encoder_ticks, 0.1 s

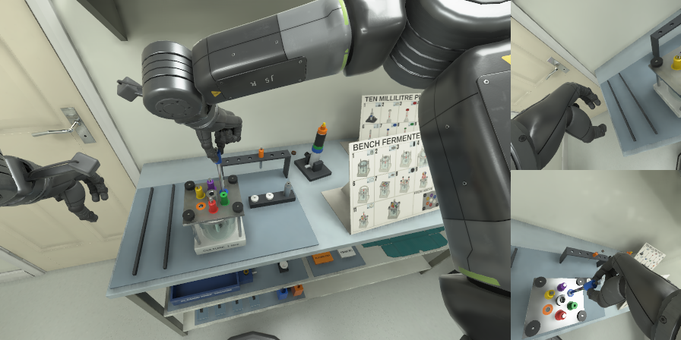R joints 128 10 -109 98 -90 89 -67, 464 -15 1116, 0 -1 -100, 86 -51 1, 5, tips 15 31 124, 16 59 125, 7 44 64, -10 42 57, -22 41 52. L joints 132 64 -122 131 70 -70 74, 415 254 1056, 0 0 -100, -100 -8 -1, 40, tips 15 -19 124, 24 -74 126, 6 -74 125, -10 -40 66, -21 -39 59. Torso joints 308. Base. Head -13 41. Camera 88 -16 1405, 71 -16 -68, -22 -98 1
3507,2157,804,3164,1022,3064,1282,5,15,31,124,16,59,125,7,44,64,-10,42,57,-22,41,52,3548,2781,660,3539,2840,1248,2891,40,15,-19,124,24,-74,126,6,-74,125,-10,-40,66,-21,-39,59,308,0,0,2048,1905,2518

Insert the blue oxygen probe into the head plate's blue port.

3506,2158,803,3167,1021,3063,1284,0,16,38,123,17,53,123,7,44,65,-10,43,57,-21,41,52,3548,2781,660,3539,2840,1248,2891,40,15,-19,124,24,-74,126,6,-74,125,-10,-40,66,-21,-39,59,308,0,0,2048,1906,2518
